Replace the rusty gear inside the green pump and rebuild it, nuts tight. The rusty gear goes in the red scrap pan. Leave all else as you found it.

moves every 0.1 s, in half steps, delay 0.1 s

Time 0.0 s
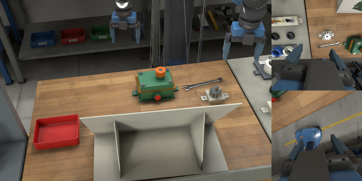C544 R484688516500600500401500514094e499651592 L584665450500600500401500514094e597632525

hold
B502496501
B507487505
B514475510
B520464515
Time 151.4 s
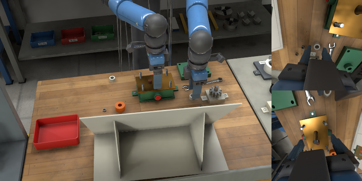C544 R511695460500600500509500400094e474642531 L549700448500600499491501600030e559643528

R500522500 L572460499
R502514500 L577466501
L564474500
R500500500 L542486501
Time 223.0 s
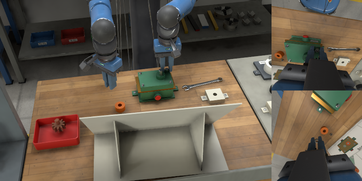C544 R470687446500600500576500435012e460641525 L523691470500600501599500515020e553648542

L500498500500386500500
L500498502500386500500
L500500502500386500500
L500500500500386500500
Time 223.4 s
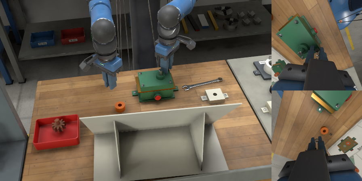C544 R470687446500600500576500435012e460641525 L523691470499600500552500585020e553648542

L500500500500386500500
L500500500500386500500
L500498500500386500500
L500498500500386500500
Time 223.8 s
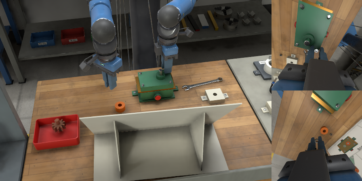C544 R470687446500600500576500435012e460641525 L523691470500600500468500595020e553648543

L500500500500386500500
L500500500500386500500
L500500500500386500500
L500500500500386500500
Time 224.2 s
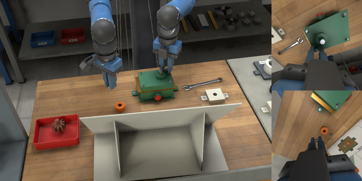C544 R470687446500600500576500435012e460641525 L523691470500600499403500526020e553648542

L500498502500386500500
L500498502500386502500
L500500500500386502500
L500500500500386500500
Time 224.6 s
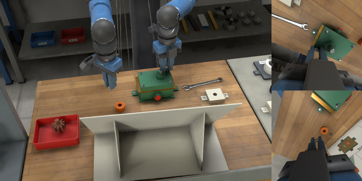C544 R470687446500600500576500435012e460641525 L523691470500600500418500443020e553648542

L500500500500386500500
L500500500500386500500
L500498500500386500500
L500498500500394500480
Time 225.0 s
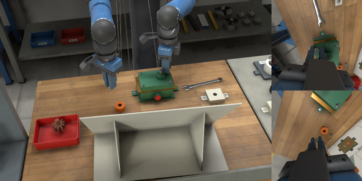C544 R470687446500600500576500435012e460641525 L523691470500600500491500400020e553648542

L500500500500434500500
L500500502500478500500
hold
hold
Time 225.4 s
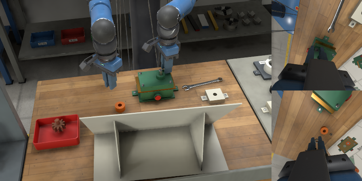C544 R470687446500600500576500435012e460641525 L523691470500600500531500405013e553648542

hold
hold
hold
L500500502500548500500
L500500502500596500500
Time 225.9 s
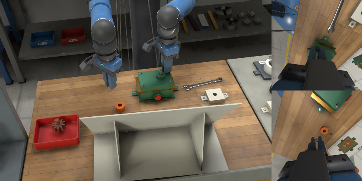C544 R470687446500600500576500435012e460641525 L523691470500600500516500401012e553648542

L500500502500612500500
L500500500500614500500
L500500500500614500500
L500500500500614500500
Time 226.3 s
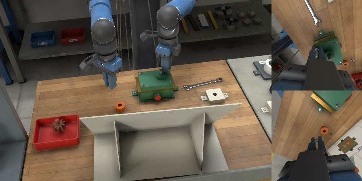C544 R470687446500600500576500435012e460641525 L523691470500600500435500424012e553648543

L500500498500614500500
L500500498500614500500
L498500498500614500500
L498500498500614500500
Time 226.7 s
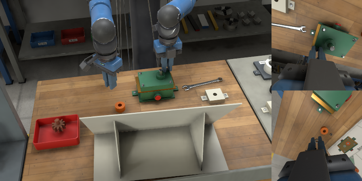C544 R470686446500600500576500435012e460641525 L523691470500600500400500501012e553648543

L498500498500614500500
L496500498500614500500
L496500498500614500500
L496500498500614502500
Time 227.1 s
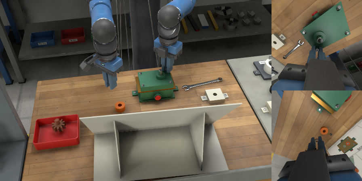C544 R470686446500600500576500435012e460641525 L524691470500600500428500569012e553648543

L494500499500614502500
L494500499500614502500
L494500499500616502500
L494500501500616502500
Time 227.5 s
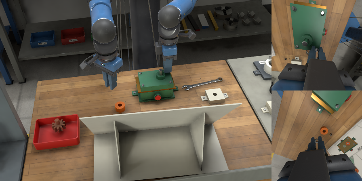C544 R470687446500600500576500435012e460641525 L524691470500600500518500598012e553648542

L494500501500614502500
L494500503500614502500
L494500503500614502500
L494500503500614502500
